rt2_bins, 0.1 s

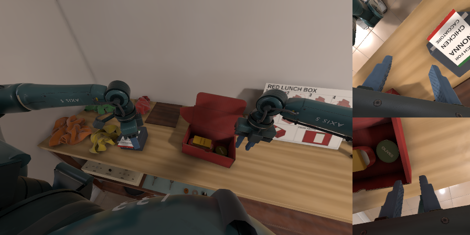R 458 -123 948, -1 1 -100, 2 -100 -1, 27. L 328 288 962, 0 -1 -100, 76 64 0, 61. Base. Head 21 42. Camera 108 29 1346, 70 26 -67, 35 -94 0

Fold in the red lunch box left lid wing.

0 128 128 128 128 128 128 192 128 128 128 128 128 128 114 128 128 128 128 128
